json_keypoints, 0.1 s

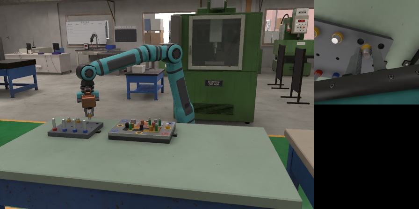R 642 -382 923, 0 0 -100, -61 80 0, 21. Camera 1772 459 1331, -90 -36 -26, -37 93 -1
{"arm": {"points": [643.0, -382.2, 1043.1, 655.0, -398.6, 923.0, 629.8, -365.6, 923.2]}}

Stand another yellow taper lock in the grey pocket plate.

{"arm": {"points": [626.9, -327.8, 1055.7, 638.1, -343.0, 935.7, 614.8, -312.4, 935.8]}}
